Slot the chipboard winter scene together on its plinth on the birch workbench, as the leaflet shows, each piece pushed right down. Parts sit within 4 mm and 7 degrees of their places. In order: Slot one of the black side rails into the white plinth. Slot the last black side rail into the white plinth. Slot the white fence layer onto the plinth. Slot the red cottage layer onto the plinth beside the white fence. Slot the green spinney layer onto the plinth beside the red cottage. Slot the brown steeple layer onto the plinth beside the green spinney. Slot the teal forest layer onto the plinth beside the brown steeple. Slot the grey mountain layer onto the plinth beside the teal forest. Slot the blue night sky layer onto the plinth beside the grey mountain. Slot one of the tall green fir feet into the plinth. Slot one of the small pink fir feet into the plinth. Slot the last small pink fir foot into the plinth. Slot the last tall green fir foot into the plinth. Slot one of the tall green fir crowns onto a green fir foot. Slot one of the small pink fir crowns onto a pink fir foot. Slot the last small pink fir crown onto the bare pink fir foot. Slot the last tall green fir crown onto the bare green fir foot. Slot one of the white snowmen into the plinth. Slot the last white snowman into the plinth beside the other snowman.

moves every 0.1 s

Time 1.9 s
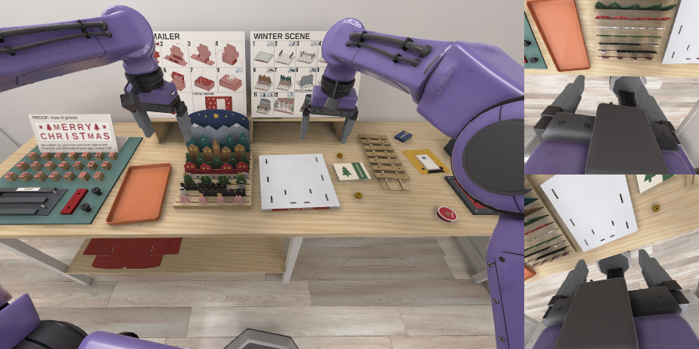C549 R540590361500600500599500485094e557530279 L440585356500600500599500485094e403528281

hold
R500497500 L500497500
R500491500e500491500 L500491500e500491500
R500481500e500482500 L500481500e500482500
R500472500e500474500 L500472499e500474500
R500468499e500472500 L500469499e501471499
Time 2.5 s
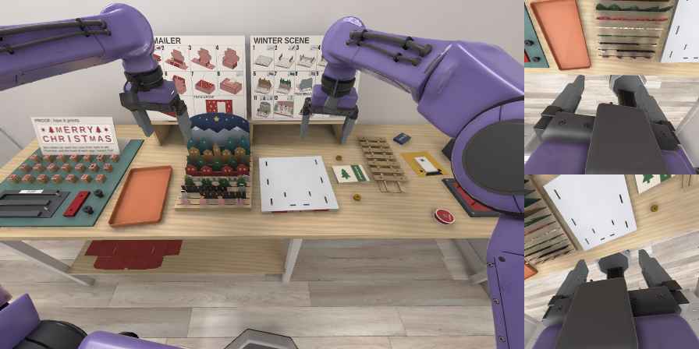C549 R540590361500600500599500485094e557529279 L440584356500600500599500485094e403527280

R500469499e500473500 L500469499e501471499
R500472500e500473500 L500471500e501472500
R501474500e500473500 L500474500e500474500
R500479500e500474500 L500479500e499475501
R500486500e500481500 L500487500e498483501
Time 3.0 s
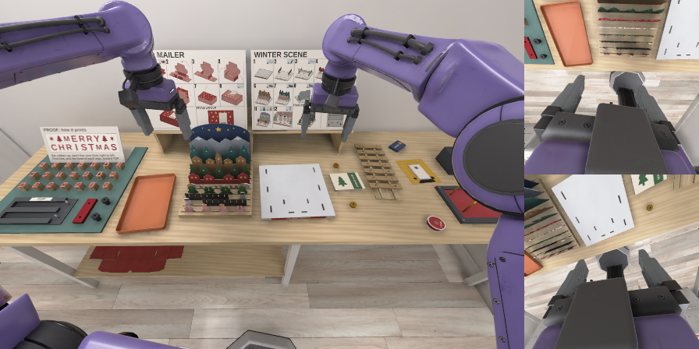C549 R540589361500600500599500485094e557529279 L440583356500600500599500485094e403527280

R500494500
hold
hold
hold
hold
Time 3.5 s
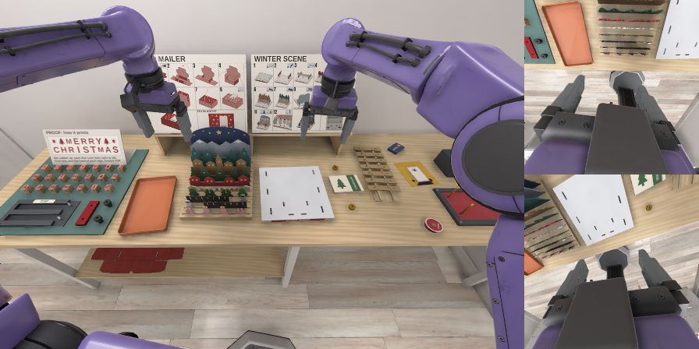C549 R540590361500600500599500485094e557530279 L440585356500600500599500485094e403528281

R507499491
R514500483
R527500470
R536499459
R543499452 L501499499
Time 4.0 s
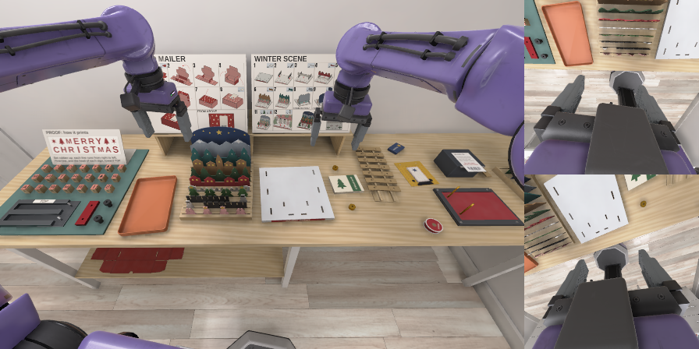C549 R548590353500600500599500485094e562522271 L440585356500600500599500485094e403528281

R544499448
R544500448
R544499448
R545500448
R544499449
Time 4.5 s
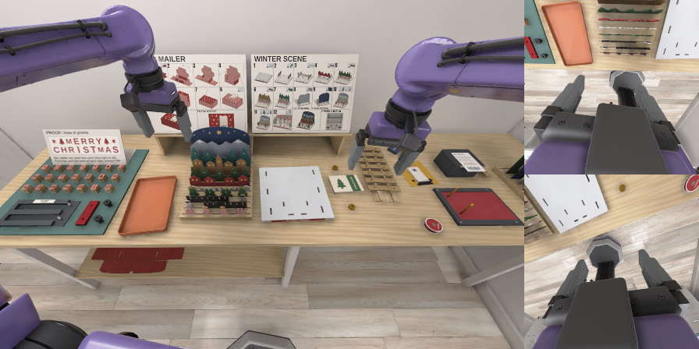C549 R567590331500600501599500485094e574510250 L440585356500600500599500485094e403528281

R537500456e528493461
R530500464498500500500e556508468
R524500472e578525474
R524500475499500500500e589540477
R529500471e591557474
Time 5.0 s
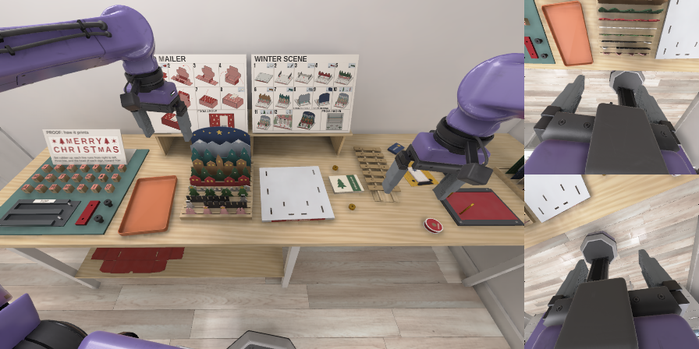C549 R580590315499600500599501485094e598515236 L440585356500600500599500485094e403528281

R534500465e588573472
R533499465e573577474
R529499471500501499500e550566480
R519500482e527543488
hold
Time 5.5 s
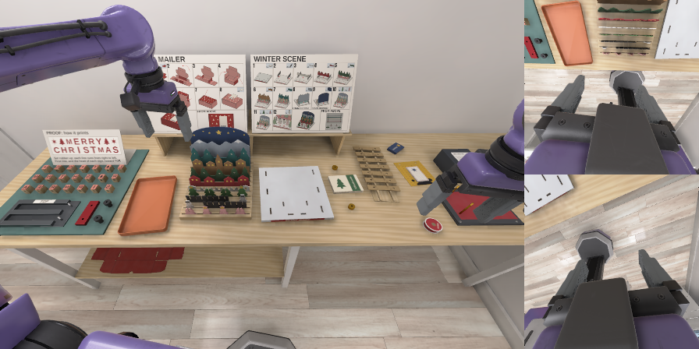C549 R592590303499600501599501485094e626543226 L440585356500600500599500485094e402528281

R503500498
hold
hold
hold
hold
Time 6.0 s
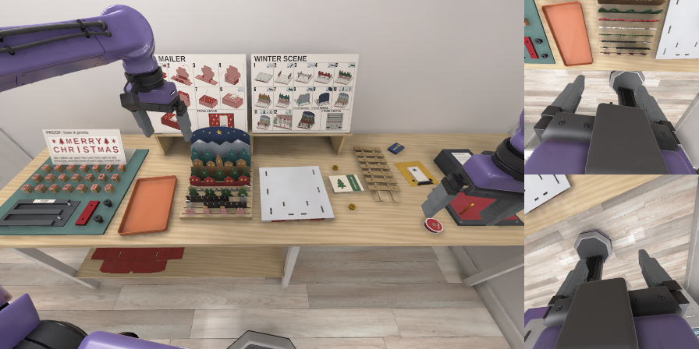C549 R593590302500600500599500485094e627544226 L440585356500600500599500485094e403528281

R500500500 B500500498
B500500489
B500500474
R501500499 L501500500 B500500457
L503499500 B500500442
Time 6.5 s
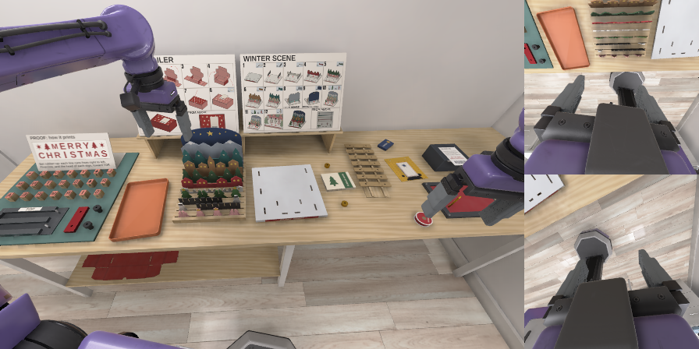C549 R593590302500600500599500485094e628544223 L440585356500600500599500485094e405528282

L504499500 B500500432
R502500499 B500500425
B500500424
L500500500 B500500426
B500500434
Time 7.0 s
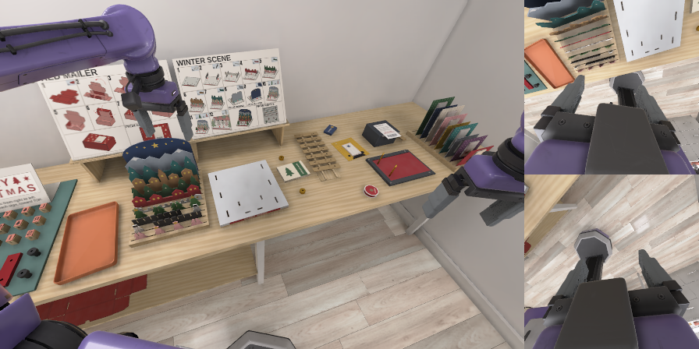C549 R593590301500600500599500485094e627544225 L440585356500600500599500485094e403528281

B500500444
L499500499 B500500458
L498500499 B500500475
R498500501 L497500499 B503500491
R497499501 L496500500 B513500499
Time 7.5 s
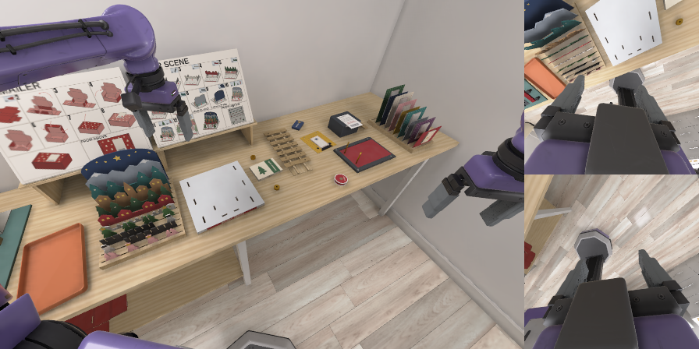C549 R593590302500600500599500485094e627544226 L440584356500600500599500485094e403528281

L497501501 B527500501
B536500501
B533500501
R502503504500500500500 B520500500
B507500493
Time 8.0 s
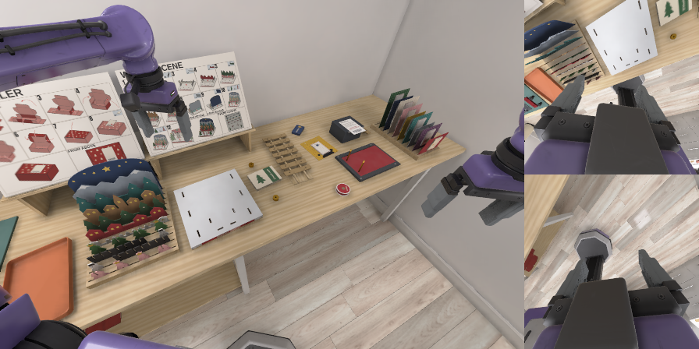C549 R593591301500600499599500485094e626543222 L440586355500600499599500485094e402528277

B500500480
B499500471
R501498496 L502497497 B499500474
hold
L500504507
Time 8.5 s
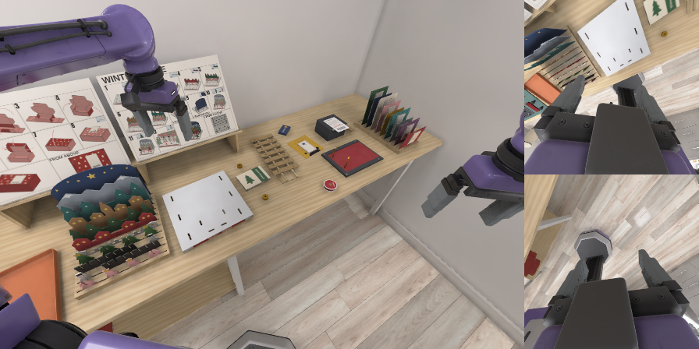C549 R593590302500600501599500485094e627544226 L440584356500600500599500485094e402528281

hold
L496499496
hold
hold
hold
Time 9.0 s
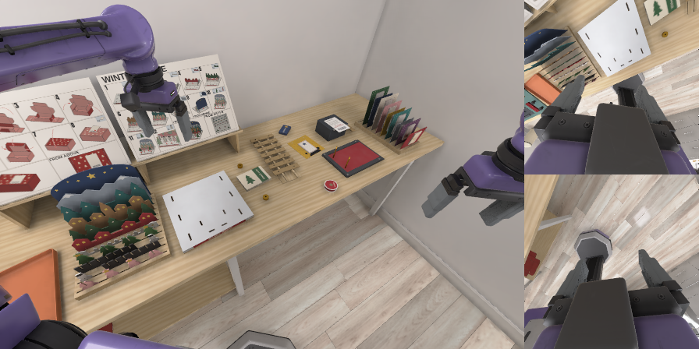C549 R593590302500600501599500485094e627544226 L440584356500600500599500485094e403528281

hold
hold
R498499499
hold
hold
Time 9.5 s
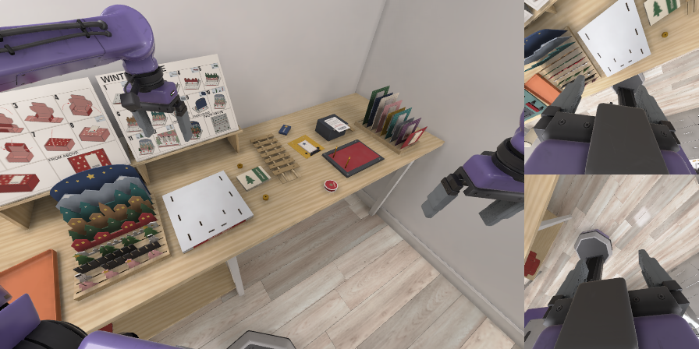C549 R593590302500600500599500485094e627544226 L440585356500600500599500485094e403528281

hold
L502504499499502499500
L505510495497505497500e494508504
L510518490495510495500e489516508
L515524486493515493500e483525511
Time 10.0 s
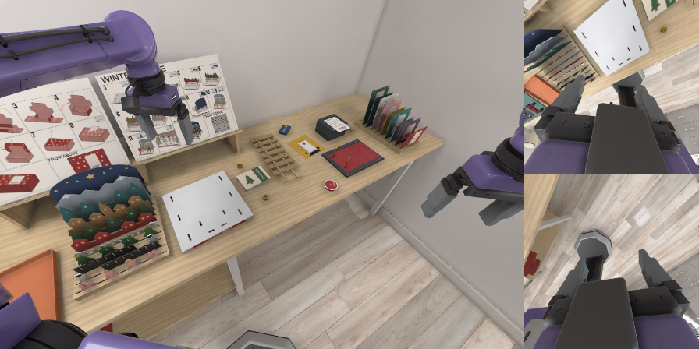C549 R593590302500600500599500485094e627544226 L442587355503600497598497480094e401530282

L517529482492519490500e478533511
L517532477492522487500e473541510
R500500500 L514532473493523484500e469548506
L508529470494524482500e466553500
L499524469497524481500e464557491
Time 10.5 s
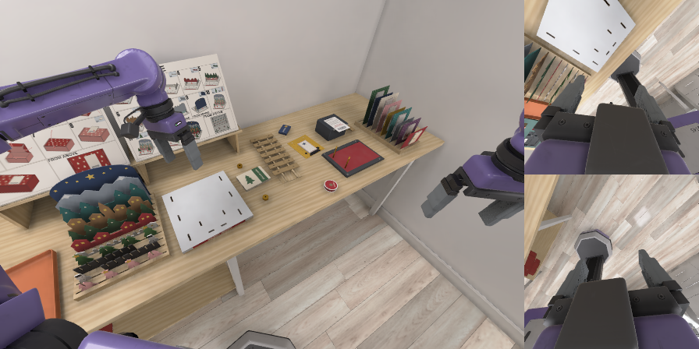C549 R593590302500600500599500485094e627544225 L448601345518597483584476452094e390548285

L488520470500522482500e463557481
L476516471504519484500e464556471
L464513472507516487500e465548459
L453510472510513491500e468540450
L444507471512510496500
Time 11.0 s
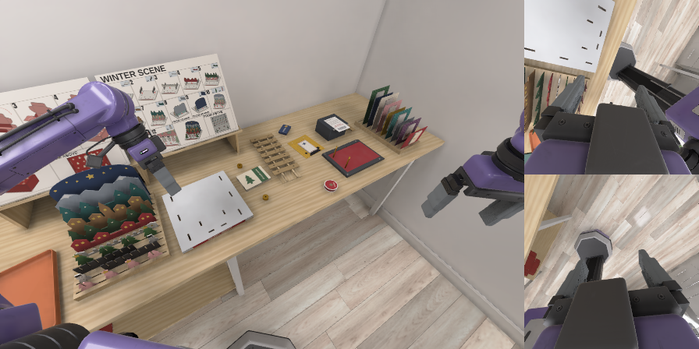C549 R593590302500600500599500485094e627544225 L438607332535592482560464428094e375570272

L439504470512508502500e478521440
Re500498500 L437500468512507507500e484508438
L438497468510506512500e490498440
L440494467509505516500e495488443
L443489468508505519500e499481448
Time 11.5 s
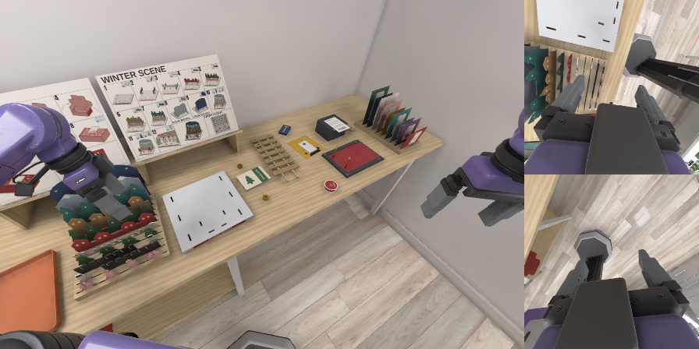C549 R593590302500600500599500485094e627544225 L412608319524597496555483418094e368575245

L455487472505505518500e502479460
L465488477503505516500e504481471
L475489483501504513500e504483479
L484493489500503509500e503488486
L491496494500501506500
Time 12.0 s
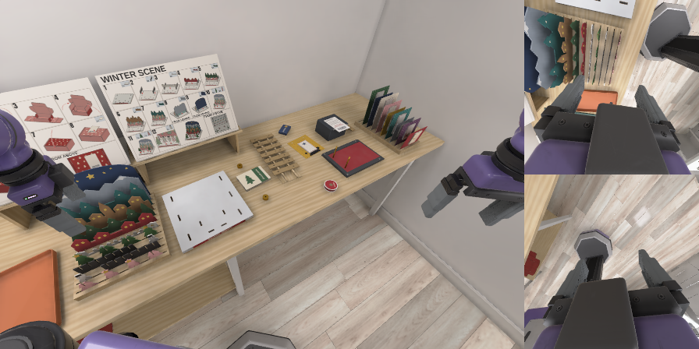C549 R593590302500600500599500485094e627544225 L397603309502600500551499414094e369566232

hold
hold
hold
L501510501500500500460
L501522501500501500460
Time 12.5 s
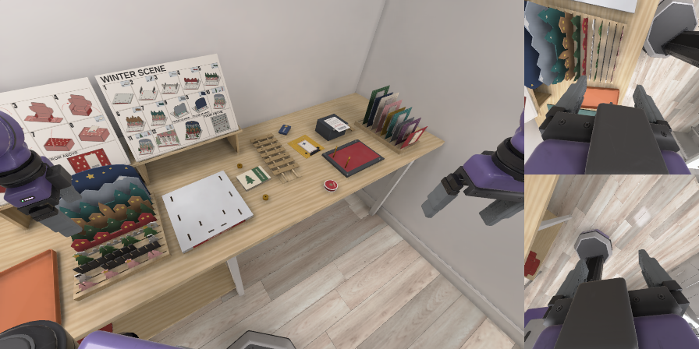C549 R593590302500600500599500485094e627544225 L396604309500600500551500414071e369566231

L501539502500501500460
L501551503500501500460
L502559503500500499467
L502563503500501500500
L503564503
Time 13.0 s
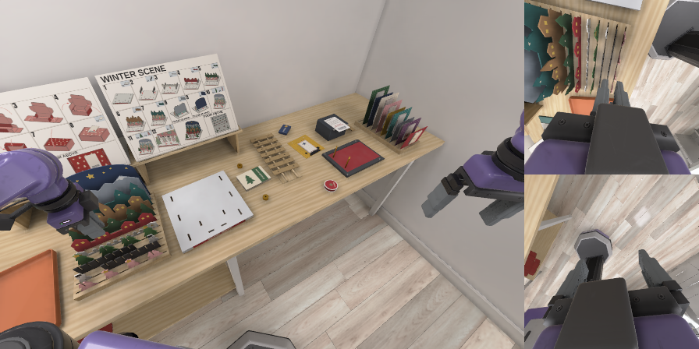C549 R593590302500600500599500485094e627544225 L397624310500600499550499413014e369569231

L503563503
L502559502
L501554501
L500544500
L500533500
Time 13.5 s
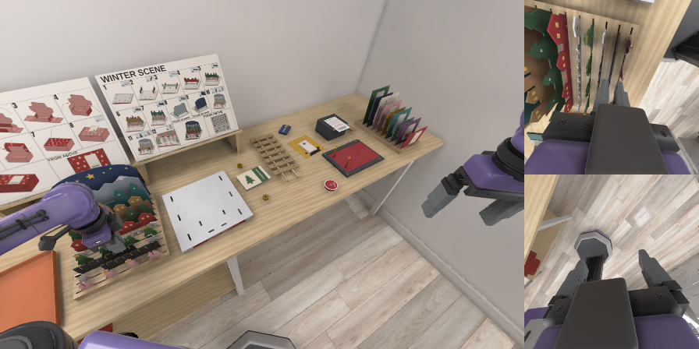C549 R593590302500600500599500485094e627544225 L397649310500600499549500413014e368572235

L500519500
hold
hold
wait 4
L499501500
L498503500
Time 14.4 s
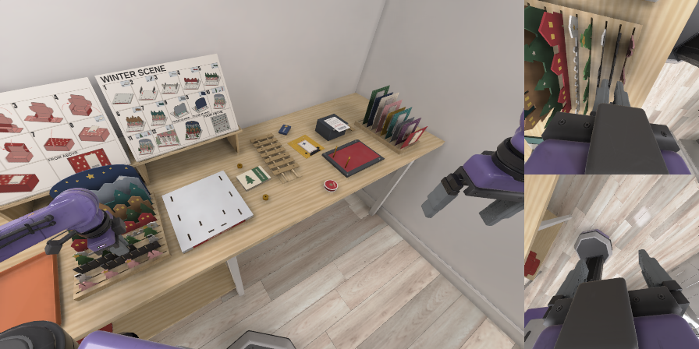C549 R593590302500600500599500485094e627544225 L397654310500600500549500413014e368573236

L498510500
L499516500
L499523500
L500527500
L500526500
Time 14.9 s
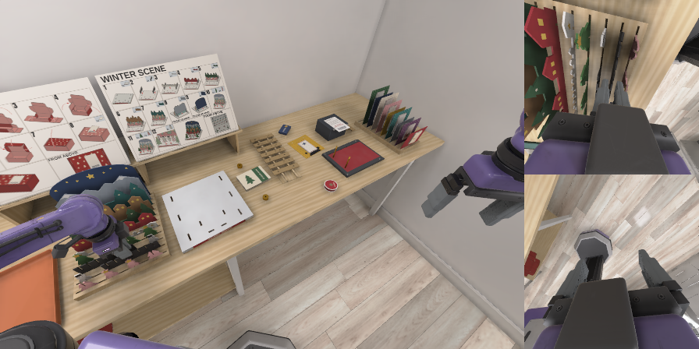C549 R593590302500600500599500485094e627544225 L397661311500600500549500413014e368574239

L500521500
L500512500
L500505500501500499500
hold
hold
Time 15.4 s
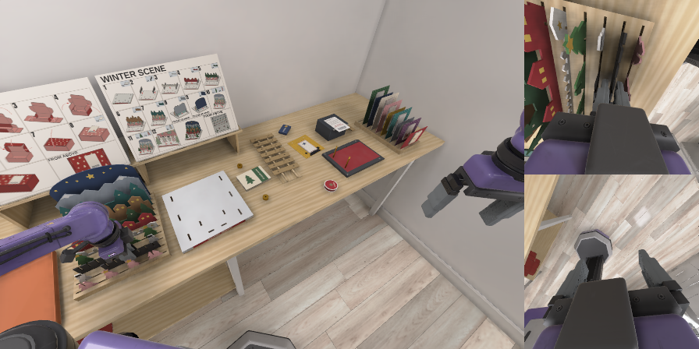C549 R593590302500600500599500485094e627544225 L397667311500600500549500413014e368574241

hold
L500500500500500500487
hold
hold
hold
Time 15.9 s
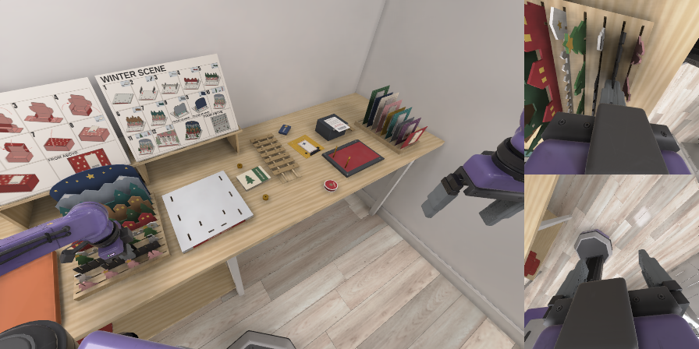C549 R593590302500600500599500485094e627544225 L397667311501600500549500413002e368574241

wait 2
L500489500
L500477500
L502461502500499500500
L505452506500497501500e500493490
L512450514500491500500e501496505
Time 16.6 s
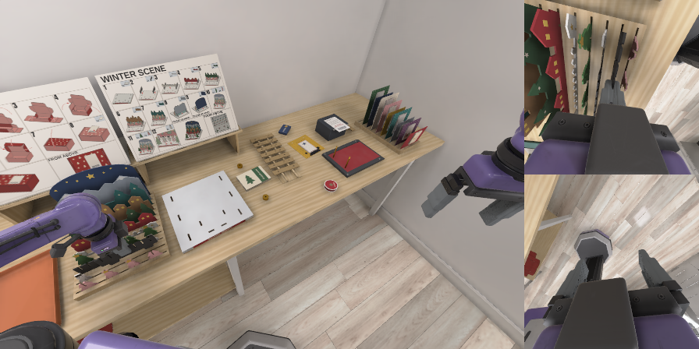C549 R593590302500600500599500485094e627544225 L397656311500600501550500414002e368573237

L521455524500485500500
L532467537499477500500
L540478547499472500500
L545489554500468500500
L547496557501466500500
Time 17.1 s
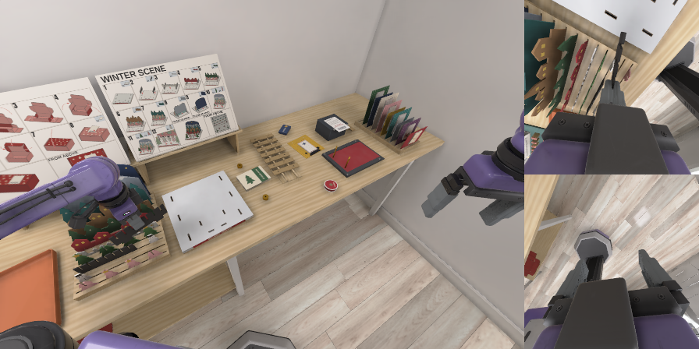C549 R593590302500600500599500485094e627544225 L410642327500600500576500435002e369576255

L549500558501465500500
L549501558501464500500
L549501558501464500500
L549501558501464500500e541509561
L549501558501464500500e547508558
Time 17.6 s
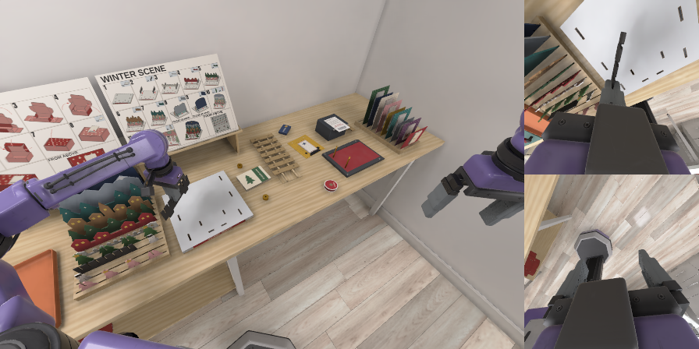C549 R593590302500600500599500485094e627544225 L431642352500600500598500482002e382582284

L549503557501464500500e551507552
L549504557502465500500e557504549
L547507555502466500500e560502543
L542513550502469500500e560506535
L536521543502473500500
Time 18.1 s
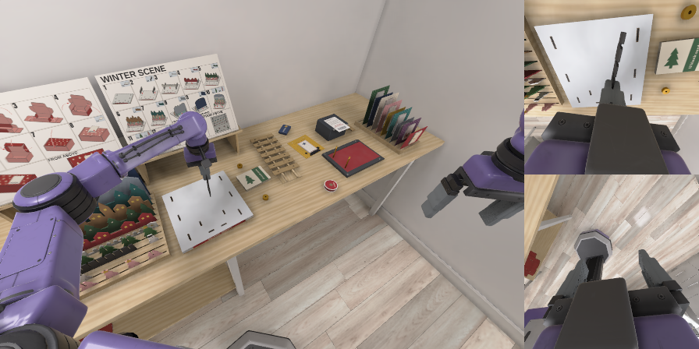C549 R593590302500600500599500485094e627544225 L451644376500600499594501533002e406584305

L527532533502479500500
L519540524502485500500
L510539515502491500500
L504532508
L500520503
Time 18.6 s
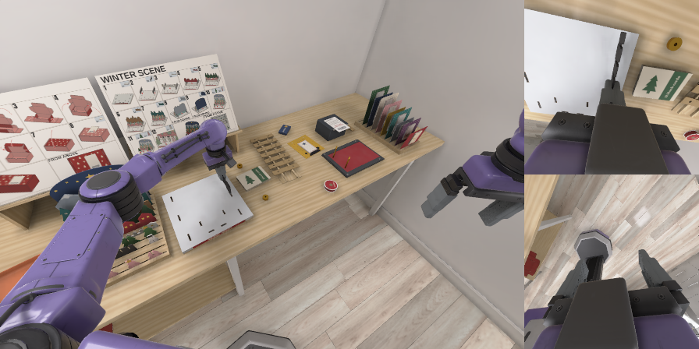C549 R593590302500600500599500485094e627544225 L460658386500600500585500553002e424590311

hold
hold
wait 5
L500500500
hold
hold
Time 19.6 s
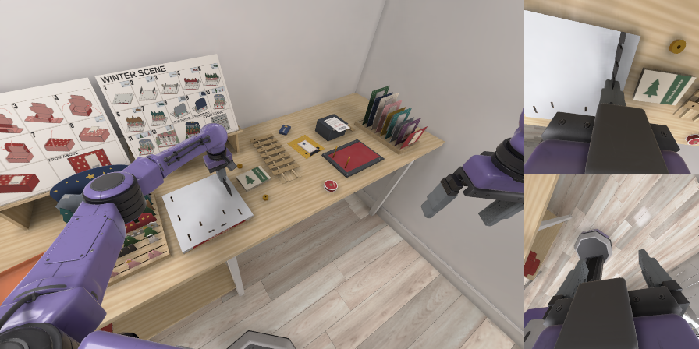C549 R593590302500600500599500485094e627544225 L459661386500600501585500553002e424590311

L504502498499500500500
L507503497
L507503497
hold
hold
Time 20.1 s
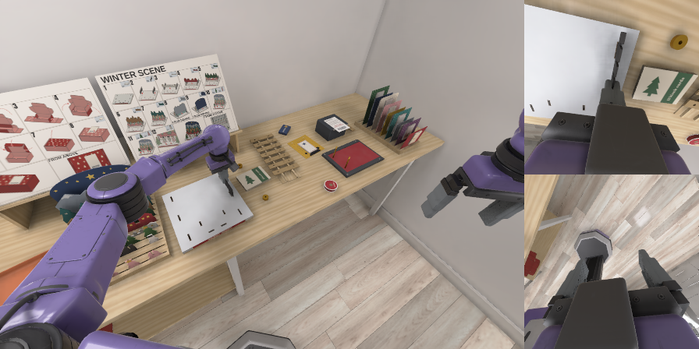C549 R593590302500600500599500485094e627544225 L461662385500600500585500553002e426591311

hold
L500500500
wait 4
L500501500
L499503500
L499504500
L500503500
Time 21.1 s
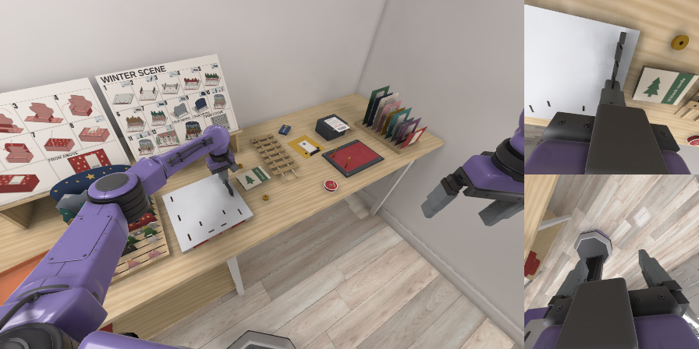C549 R593590302500600500599500485094e627544225 L461663386500600500585500553002e426591311

L501502500
L502501500
L502501501
L502501501
L501501500
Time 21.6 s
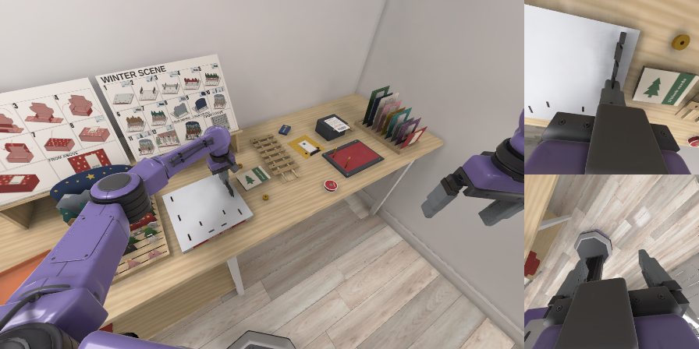C549 R593590302500600500599500485094e627544225 L462664386499600500585501553002e427591312

L499500499e496504499
L498500499
L497500499
L498501499
L500503500
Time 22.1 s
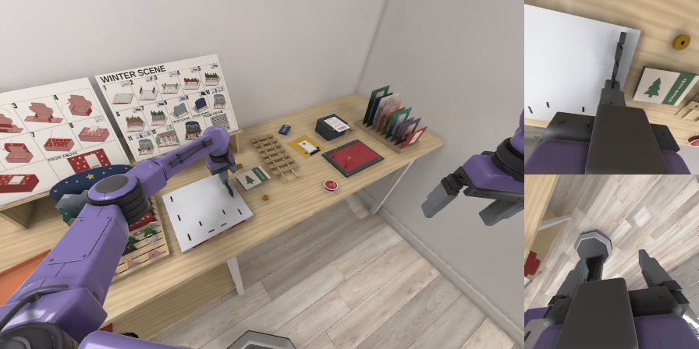C549 R593590302500600500599500485094e627544225 L461664385500600500585500553002e425592311

L500505500
L501507500
L501507500
L501507500
hold
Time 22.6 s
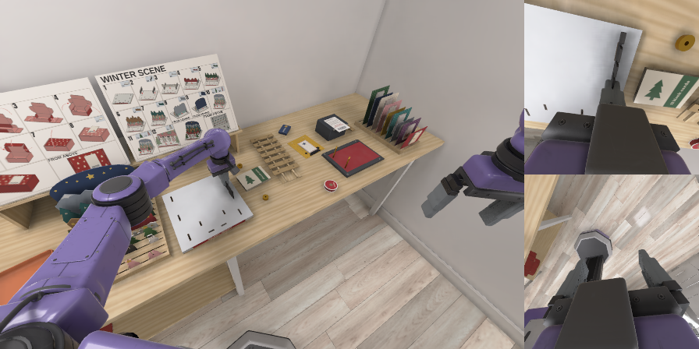C549 R593590302500600500599500485094e627544225 L462666385500600500585500553003e427593311

hold
hold
hold
L500502500500500500511
hold
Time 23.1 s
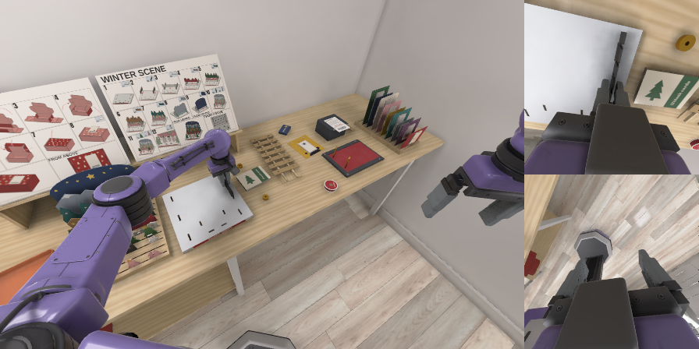C549 R593590302500600500599500485094e627544225 L462667386500600500585500553014e427593311

hold
hold
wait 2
L499490500
L499478500
L497462498500502500500
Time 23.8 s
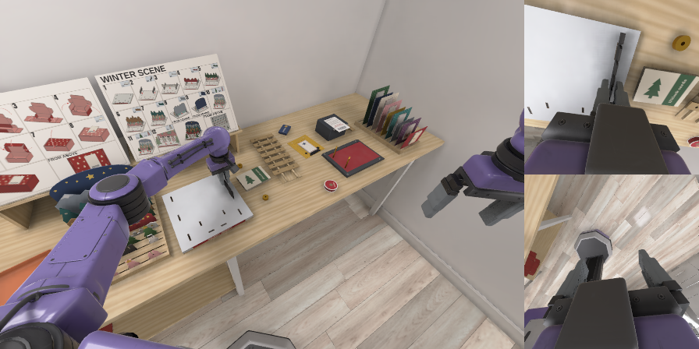C549 R593590302500600500599500485094e627544225 L461663385500600500585500553013e426592311

L494453493500504500500e477480499
L484453485500509500500e463483492
L473460475500515500500
L460474464499522500500
L451485455499527500500
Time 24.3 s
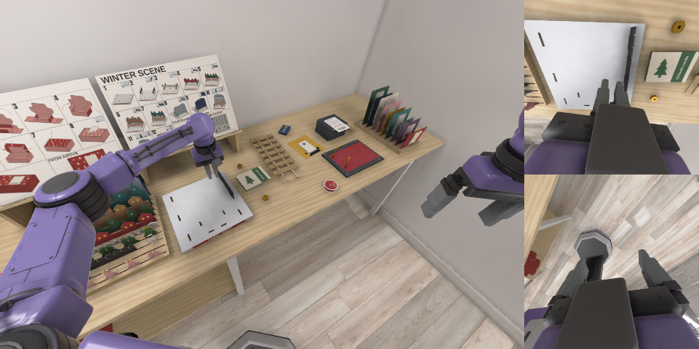C549 R593590302500600500599500485094e627544225 L452646376500600501594500535013e409585307

L445495449498530500500e435499458
L443501447499531500500
L442504446499532500500
L442505446499532500500
L442504446498532500500
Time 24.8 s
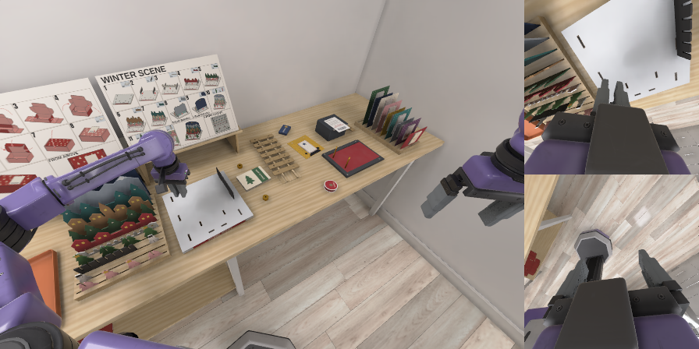C549 R593590302500600500599500485094e627544225 L428647354500600502599500490013e383584286

L442504446498532501500
L442504446499533501500
L442505446499533500500
L442505446499533500500
L443505447499532500500
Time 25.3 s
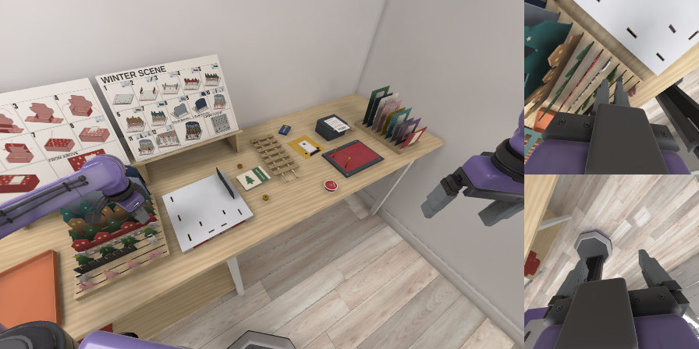C549 R593590302500600500599500485094e627544225 L403648331500600501583501444013e370577258

L444506448499531500500
L447508450499530500500e498482443
L452511455499526500500e501486450
L460515462499522501500e503488462
L471518474499516501500
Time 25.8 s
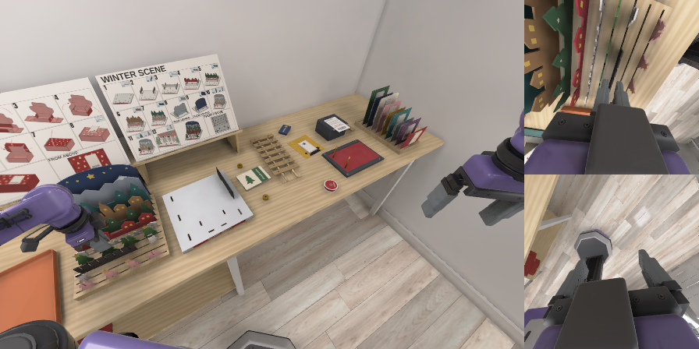C549 R593590302500600500599500485094e627544226 L382653311500600500555500416013e368571234

L482520484499510501500
L492514493500505500500
hold
hold
L500500500
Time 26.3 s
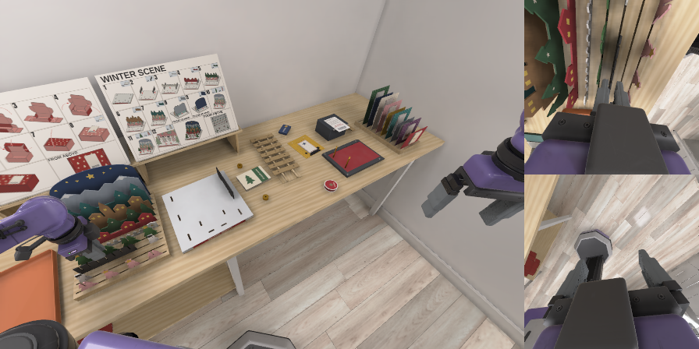C549 R593590302500600500599500485094e627544225 L379657308500600500549500413013e369570231

hold
hold
hold
L500505500
L500511500
L500519500
